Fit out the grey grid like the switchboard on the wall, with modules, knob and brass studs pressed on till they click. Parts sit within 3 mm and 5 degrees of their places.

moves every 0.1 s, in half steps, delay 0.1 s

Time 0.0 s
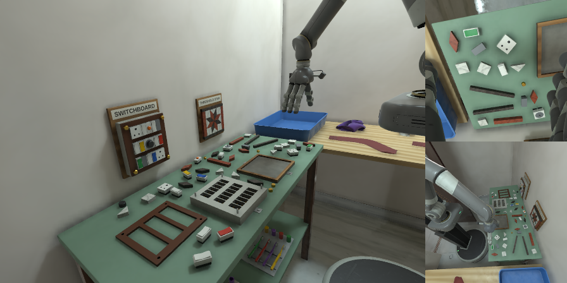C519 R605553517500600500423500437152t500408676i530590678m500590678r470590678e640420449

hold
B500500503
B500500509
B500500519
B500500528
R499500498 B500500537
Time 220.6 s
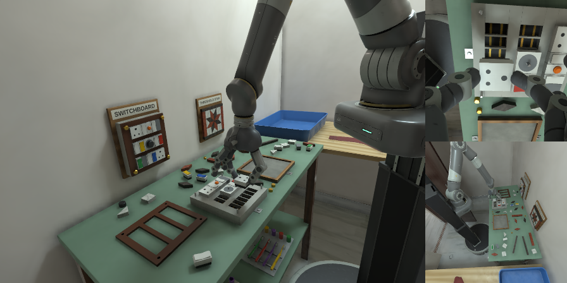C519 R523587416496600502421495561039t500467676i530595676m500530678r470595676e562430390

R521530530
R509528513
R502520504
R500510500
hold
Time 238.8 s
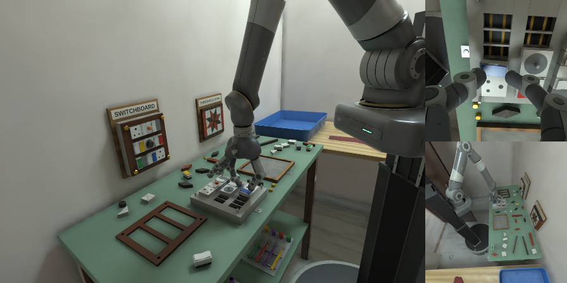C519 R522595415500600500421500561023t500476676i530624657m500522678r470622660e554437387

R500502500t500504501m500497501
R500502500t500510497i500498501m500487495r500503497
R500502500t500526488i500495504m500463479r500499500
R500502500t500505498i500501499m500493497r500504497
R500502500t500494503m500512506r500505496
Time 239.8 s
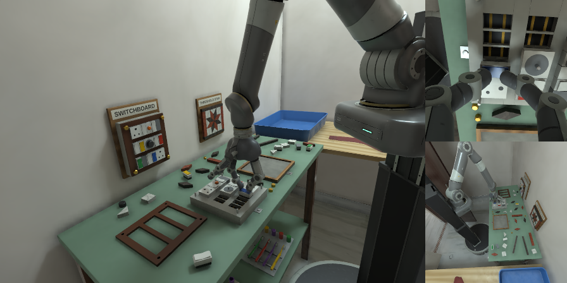C519 R522597415500600500421500561010t500481675i530624657m500515677r470624658e553438388

R502528499i500501499m500504502
R500532500t500501500m500503502
R498530501t500503499i500500499m500495498r500497503
R498532501t500507498i500496503m500487496r500493506
R498532501t500513496i500493505m500479492
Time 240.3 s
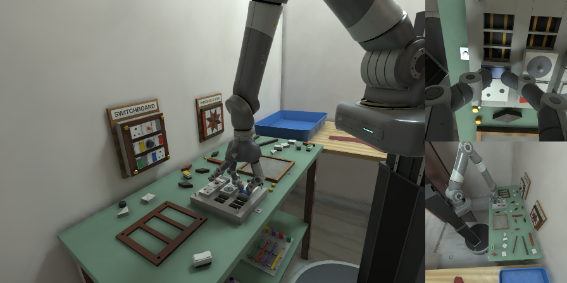C519 R522598415500600499421501561009t500483674i530621660m500516676r470624658e551439389

Rt500519492i500494504m500471485r500492506
Ri500496503m500477487r500492506
Rt500492506i500514489m500511505r500507494
Rt500490507m500512505
Rt500488508i500514489
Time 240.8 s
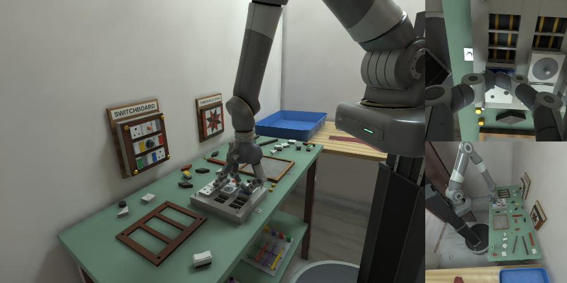C519 R523599414501600498421502561000t500487671i530615666m500507674r470618663e551440389

Rt500489507i500507493m500510504
Rt500488507i500503497m500510504
Rt500488507m500510504
R496502502500500500500t500488507m500511504
Rt500487507m500511504
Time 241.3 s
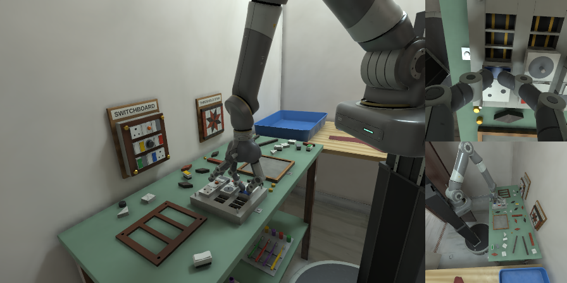C519 R522598415502600498421502561008t500483675i530625657m500514677r470624657e552439388

Rt500497501m500509503
Rt500504498m500510504
R500506500t500507496
R498504501t500501497m500514504
R499496503t500494498m500521503
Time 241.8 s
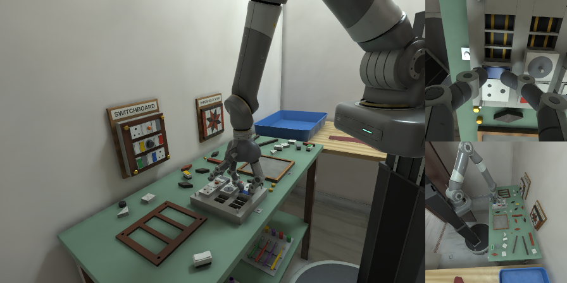C519 R522598415501600498421502561015t500478677i530625657m500516677r470624657e552439389

R497486504t500493499m500522503
R494472505500496500500m500514501
R485462514501490502500m500497499
R469466528504478505500m500491498
R453476545508466507500m500491498
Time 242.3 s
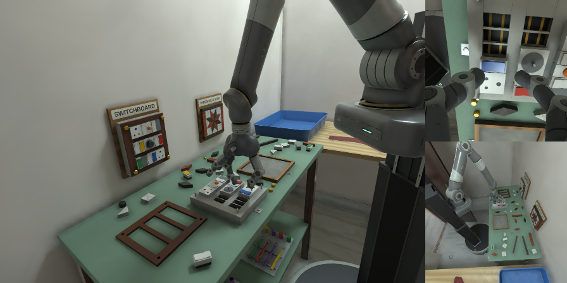C519 R520591417500600499418501557038t500472676i530625657m500534680r470624657e556435388

R441488556511456508500
R435494563513450509500
R433498564513450509500m500499500
R432500565515450508500
R430502566518450509500
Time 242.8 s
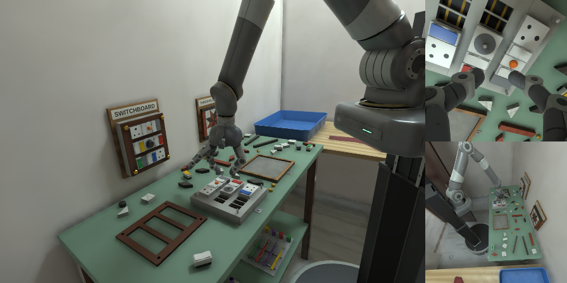C519 R503589434491599508402490515032t500472676i530625657m500527678r470624657e552438397

R432502565518450509500
R432500567519450506500
R432500567520450504500
R432502562520452504500
R434504561521454506500
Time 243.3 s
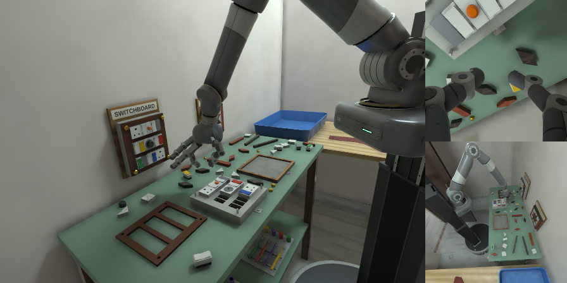C519 R483589452480596518407487465031t500472676i530625657m500526678r470624657e546444408

R441508556520458504500
R453516545519466502500
R469528528512480501500
R481534516505490502500
R491528509
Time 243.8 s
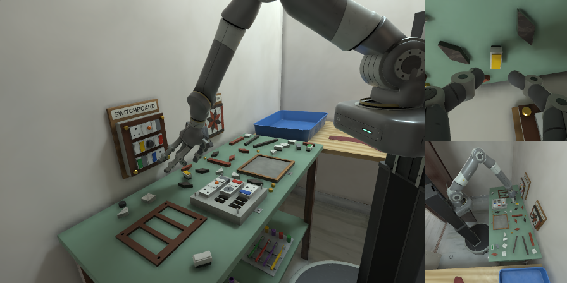C519 R470594465472593524423494437031t500472676i530625657m500526678r470624657e540452415

R495516504
R498506501501500502500
hold
hold
hold
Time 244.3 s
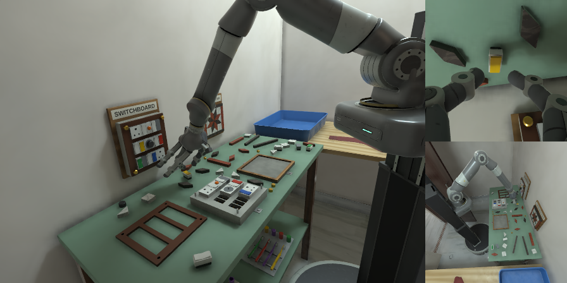C519 R469597466471592525424493436031t500472676i530625657m500526678r470624657e539454416

R499506503
R496512506
R493526508
R489536510
R487540511500502500500
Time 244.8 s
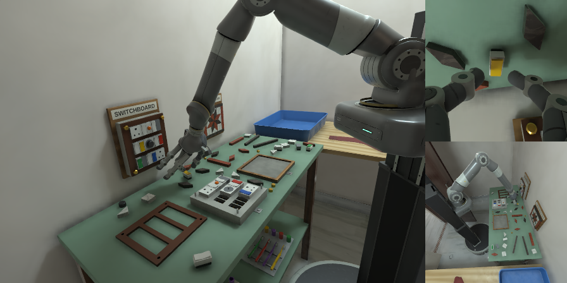C519 R467602467471592525424493436031t500472676i530625657m500526678r470624657e537459418

R489536510
R493528508
R495516504
R496506502
R500502500
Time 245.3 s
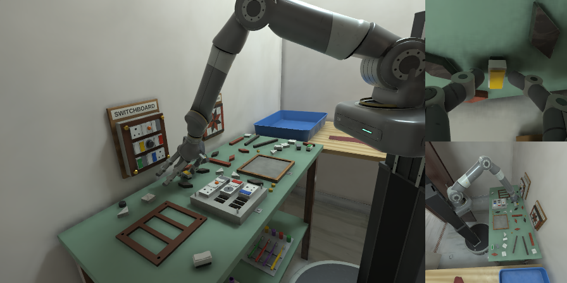C519 R465609469471593525423493437031t500472676i530625657m500526678r470624657e534465420

hold
hold
R500500500t500504500m500496500
R498502501t500508500m500492500
Rt500504499i500498502m500494498r500499501
R500502500t500503500i500500501m500497500r500501500
